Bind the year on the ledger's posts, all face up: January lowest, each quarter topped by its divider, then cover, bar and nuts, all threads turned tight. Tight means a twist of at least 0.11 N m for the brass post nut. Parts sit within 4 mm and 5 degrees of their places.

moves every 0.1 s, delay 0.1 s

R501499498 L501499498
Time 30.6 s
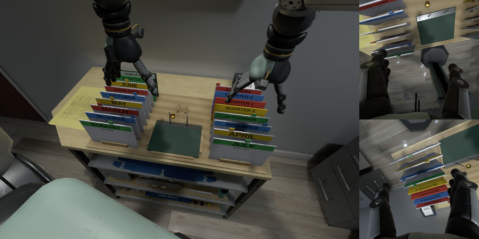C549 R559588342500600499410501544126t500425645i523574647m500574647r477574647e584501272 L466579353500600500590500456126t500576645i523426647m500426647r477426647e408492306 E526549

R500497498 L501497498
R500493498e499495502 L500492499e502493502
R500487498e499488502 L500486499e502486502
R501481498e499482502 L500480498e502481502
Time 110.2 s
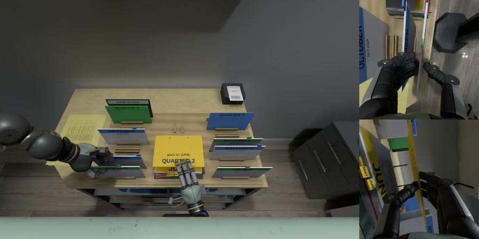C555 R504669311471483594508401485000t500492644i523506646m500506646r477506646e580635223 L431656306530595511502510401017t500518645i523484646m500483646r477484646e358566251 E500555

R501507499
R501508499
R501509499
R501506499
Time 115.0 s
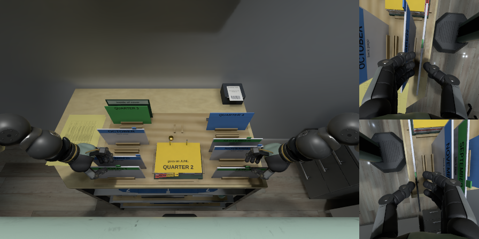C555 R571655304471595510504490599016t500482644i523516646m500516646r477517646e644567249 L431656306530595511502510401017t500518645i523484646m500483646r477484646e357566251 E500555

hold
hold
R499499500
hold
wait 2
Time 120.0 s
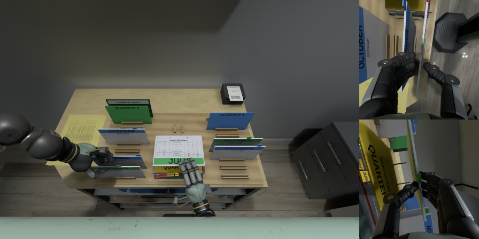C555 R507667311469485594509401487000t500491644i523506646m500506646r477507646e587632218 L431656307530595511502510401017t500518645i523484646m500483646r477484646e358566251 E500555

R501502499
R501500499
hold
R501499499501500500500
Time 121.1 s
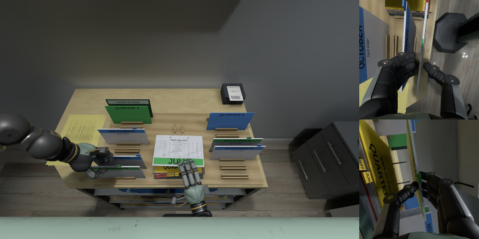C555 R507668311471483594508402484000t500491644i523506646m500506646r477507646e581633217 L431656306530595511502510401017t500518645i523484646m500483646r477484646e358566251 E500555

hold
hold
R501501498500498500500
R502504498499497501500
R502506499
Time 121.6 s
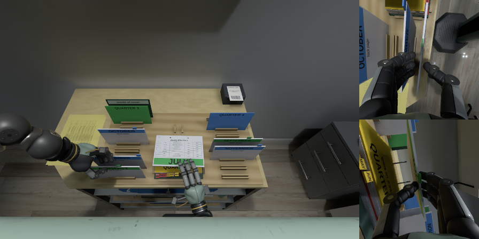C555 R507669310470483594508402485000t500491644i523506646m500506646r477507646e582633217 L431656306530595511502510401017t500518645i523484646m500483646r477484646e358566251 E500555

R501507500
R500508499m500478488e495503505
R500509499e494502505
R501506499e496501501
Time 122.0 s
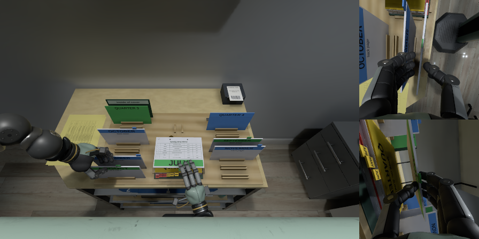C555 R508672310469483594509401486000t500491644i523506646m500506646r477507646e581633218 L431656307530595511502510401017t500518645i523484646m500483646r477484646e358566251 E500555

Re498500500
hold
hold
R501500500493500497500t500521488i500487494m500483491r500488495 L501513499t500499500i500501500m500501500r500501500
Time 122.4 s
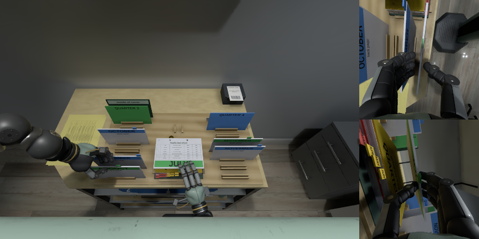C555 R508674310469483594509401486000t500491644i523506646m500506646r477507646e580634219 L431656306530595511502510401017t500518645i523484646m500483646r477484646e358566251 E500555

R501501500486500494500t500508496i500496498m500494497r500496498 L501524499499500501500t500496500i500504500m500505500r500504500
R501502500483501493500t500499500i500501500m500501500r500501500 L501517499
R500503500483501494500 Lt500496500i500505500m500505500r500504500
R500503500483500494500i500501500 Lt500496500i500505500m500505500r500504500
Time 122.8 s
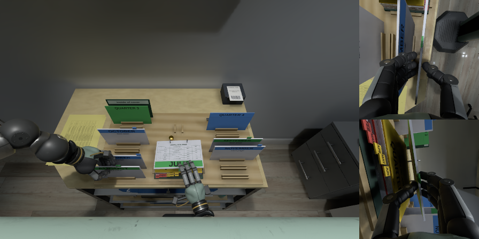C555 R507675311469505595501400506000t500489644i523507647m500508647r477508646e587632218 L431663306529595509502509400010t500515645i523487646m500487647r477487646e359570252 E500555

R500503501483500493500t500500499m500501500r500501500 L501499499t500496500i500505500m500505500r500504500
R500504502482501493500t500498500i500503500m500503500r500503500 Lt500496500i500505500m500505500r500504500
R500505502482501494500t500493500i500508499m500508500r500507500 Lt500496500i500505500m500505500r500504500
R500503502483501494500t500492500i500509499 Lt500501500m500501500r500504500
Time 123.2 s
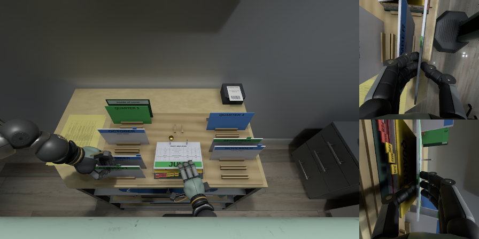C555 R507678312472533590492406532004t500487644i523510647m500509647r477510646e591630218 L431663307529595510502509400002t500511645i523492647m500492647r477492646e359571252 E500555

R500502501484501494500t500492500i500506500 L501498499t500495498i500503499m500503499r500502499
R500501493490500496500t500494500i500502501r500503501 L501495499t500482491i500509495m500510495r500507496
R500500484 L501489499t500471482i500514492m500515492r500513493
R501498476 L501482498t500469480i500516491m500517491r500515492
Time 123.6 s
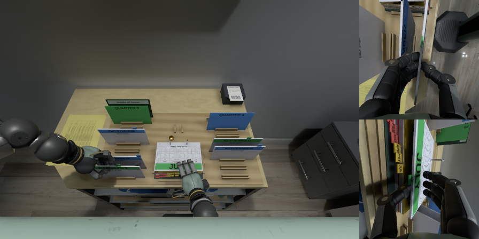C555 R507679310475551582485414549019t500479644i523517647m500516647r477516646e591630218 L431662307529595510502509400000t500510644i523494646m500494646r477494646e359570252 E500555

R502495473t500498501e505495488 L503478497501501499500i500517491m500517491
R506489482498497503500t500501501 L512479498502503495500t500471481
R511483495496493507500t500504501 L522483498504505491500
R518477506495491510500t500504500 L531488497506507488500
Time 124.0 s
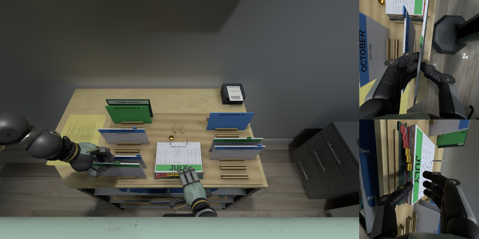C555 R508676302471552580486415551020t500478645i523517647m500516647r477516647e595628215 L434653307534593511500512401000t500509644i523494646m500494646r477494645e358566252 E500555

R523473512493490510500 L536492495506508486500
R526470517490490510500t500502500 L537495492507508485500
R526469520488491509500 L535496491508508485500
R527468523487493507500 L532496491509507486500
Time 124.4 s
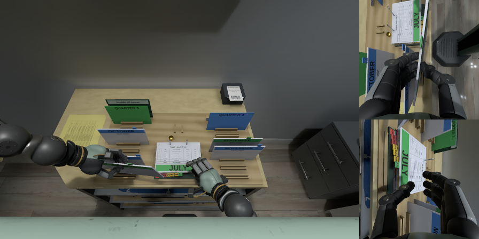C555 R517664307452556568491420560017t500481645i523516647m500516647r477516647e618615225 L449650304554583514492522403000t500509644i523494646m500494646r477494645e357564248 E500555

R528468525485495504500 L531496490510506486500
R530472526483498501500 L530496491511505487500
R532477527483501499500 L529497492513504488500
R534483525483503498500 L528497495514503489500
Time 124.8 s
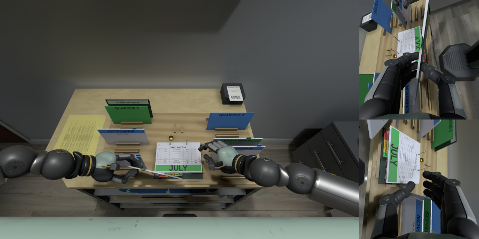C555 R529652318447567551491435576016t500482645i523516647m500516647r477516647e636593244 L463649301570568521489539408000t500509644i523494646m500494646r477494645e357566246 E500555

R535488523483504497500 L527497496515502490500
R535493521484505496500 L524498498516500492500
R536495520484506495500 L521499500517498493500
R537497518484506494500 L519500503517496495500
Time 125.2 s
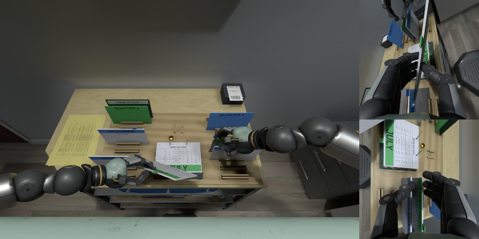C555 R545648327454581537494456590016t500482645i523516647m500516647r477516647e638583255 L475648300579552533494560420000t500509644i523494646m500494646r477494645e358573244 E500555

R537498516485506494500 L517500505517495496500
R538499514485507493500 L515502506517494497500e511529493
R537501511486506493500 L512503506517493498500
R530503508487505494500e494493521 L511505507517493499500
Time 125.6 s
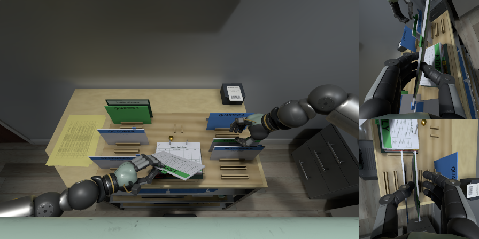C555 R562648334464591521500477597016t500482645i523516647m500516647r477516647e636581264 L482648303578537550503578437000t500509643i523494646m500494646r477494645e362585241 E500555

R519506504489504495500e495492520 L510507507516492500500
R510513502e496496513 L508509507515491500500
R503518500e498499505 L508511506515490501500
R500513499500500499500e499500502 L509512504515489501500
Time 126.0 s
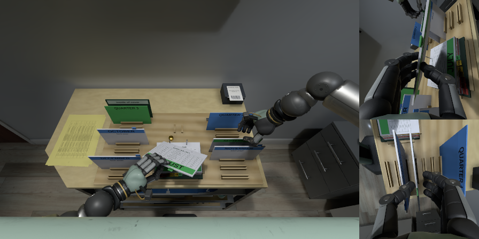C555 R570653336470595511504490599016t500482645i523516647m500516647r477516647e635578270 L486651306571523567510590458000t500509643i523494646m500494646r477494645e370599235 E500555

L509512503514489501500
L508513504514489502500
L508514504514488502500
L508515503513488502500
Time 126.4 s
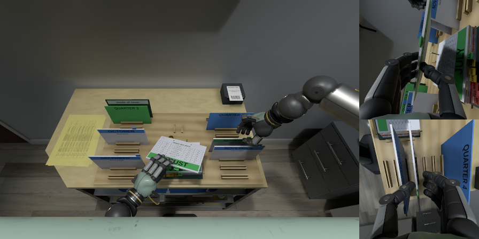C555 R570655336471595511504490599016t500482645i523516647m500516647r477516647e634578271 L489657309558508581512597481000t500509643i523494646m500494646r477494645e382614228 E500555

L508515503513488502500
L508515502512487503500t500472483m500518491
L509515502511487503500
L507513501510489503500
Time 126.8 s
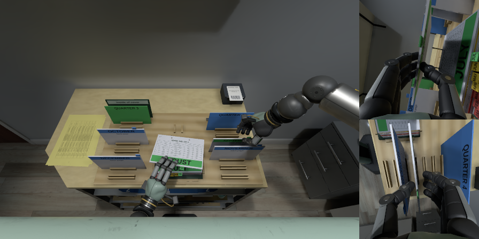C555 R569655336471595511504490599016t500482645i523516647m500516647r477516647e634578271 L493664311542494591510599502000t500509643i523494646m500494646r477494645e401626222 E500555

L505510500508492502500
L503507499505494501500
L501505499503496501500
L499502499502498500500
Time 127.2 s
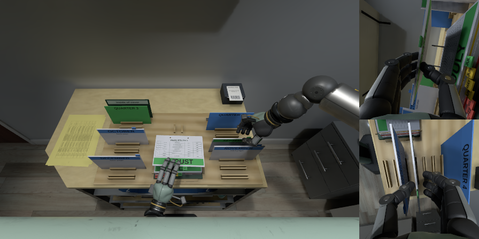C555 R569655336471595511504490599016t500482645i523516647m500516647r477516647e634578271 L495668311532485594506599513000t500509643i523494646m500494646r477494645e416632219 E500555

hold
hold
L499499499500500500500
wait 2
R498499499 L498500499
R497498499 L497500500
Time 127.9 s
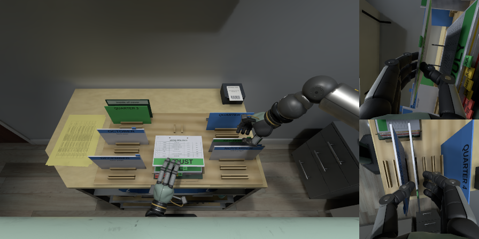C555 R569655336471595511504490599016t500482645i523516647m500516647r477516647e634578271 L495668311531484594506599514000t500509643i523494646m500494646r477494645e418633218 E500555

hold
hold
hold
L499502499500500499500
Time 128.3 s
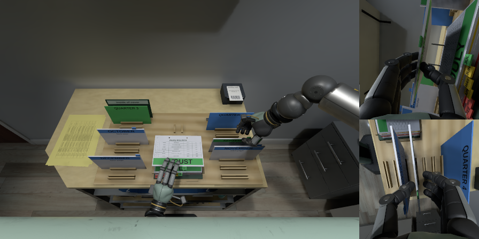C555 R569655336471595511504490599016t500482645i523516647m500516647r477516647e634578271 L495668311531484594506599514000t500509643i523494646m500494646r477494645e418632219 E500555

L499505498500500498500
L499507498
L499507499
L499508500
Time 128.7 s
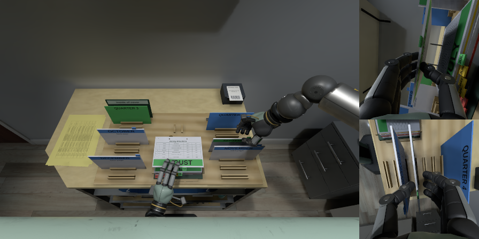C555 R569655336471595511504490599016t500482645i523516647m500516647r477516647e634578271 L494671311531484594508599514000t500509643i523494646m500494646r477494645e420633218 E500555

L499508500
L499505499
hold
hold
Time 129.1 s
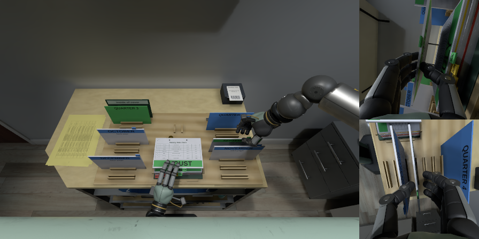C555 R569655336471595511504490599016t500482645i523516647m500516647r477516647e634578271 L494674311531484594508599514000t500509643i523494646m500494646r477494645e421633218 E500555

hold
R499513498t500504500i500496500m500496500r500496500 L499501500493499503500t500485493i500509496m500510496r500508497
R499525498t500506500i500494500m500494500r500495500 L499502500485499505500t500500501i500501500m500501500r500501500
R499519498r500494500 L499502500483500506500t500501500i500499500m500499500r500499500e476493502
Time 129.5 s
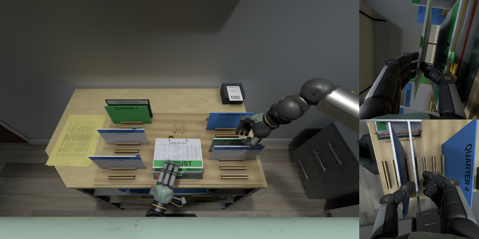C555 R569659336471595510504490599013t500484645i523515647m500514647r477515647e634579271 L494674312530492595505600507000t500509644i523494646m500494647r477493646e420633218 E500555

Rt500506500i500494500m500494500r500494500 L500502502483500506500
Rt500506500i500494500m500494500r500494500 L500502503483500506500t500500499i500499500m500499500
R499499499t500506500i500494500m500494500r500494500 L500503503482500506500t500500499i500499500r500499500
Rt500506497i500497498m500497498r500497498 L500504503482500506500t500504499i500494499m500495499r500495499
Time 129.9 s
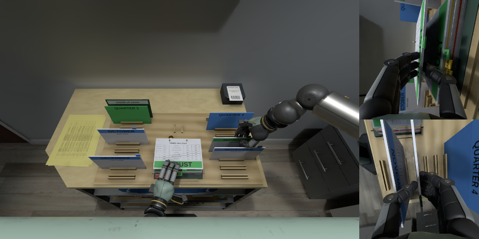C555 R569662336471595511504490599001t500489646i523508647m500508647r477508647e633581271 L495676312530520593495598481002t500512644i523493646m500492647r477492646e412630218 E500555

Rt500518490i500491495m500491495r500491495 L501504503483500506500t500507500i500492500m500490499r500492500
Rt500529481i500486492m500485492r500485492 L501503503483500506500t500508500r500492500
R499498499t500531479i500483491m500483491r500483491 L500501501484500506500t500507501i500495501m500495501r500496501
R499494499m500482491r500482491 L499500495490500503500t500505501m500499501
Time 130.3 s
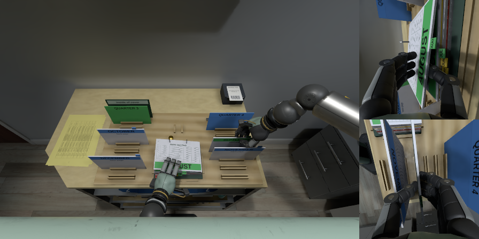C555 R569662336471595511504490599000t500492644i523507646m500507646r477507646e633581271 L495679313526546585486589456018t500519644i523486646m500484646r477484646e410630219 E500555

R499488499 L499500488
R499482499 L499499482
R498477499501500501500 L499496480e495496493
R489475500504498503500 L496489487500503496500t500501500e481492501
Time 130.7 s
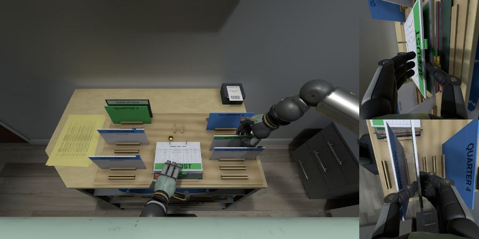C555 R569657336471595511504490599000t500492644i523507646m500507646r477507646e634580271 L495679308526552582485586451021t500522645i523484647m500484647r477484646e410629217 E500555

R480474502509496506500 L492481497500507492500t500499500
R473478504512495507500 L487475507500510488500t500497500
R470482504514494508500 L484471514498512486500t500496500
R470486503515494508500 L483470522496513486500
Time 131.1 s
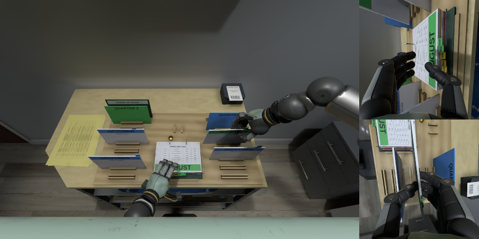C555 R560647338462590522499476597000t500492644i523507646m500507646r477507646e636577268 L492670308541548578491587452020t500521645i523484647m500484647r477484646e396623221 E500555

R472489502516494508500 L482469529494512487500
R473492500516494508500 L480470535492511489500
R474495498516495508500 L478474539490510491500t500499500
R472498497517495507500 L475478542488508494500
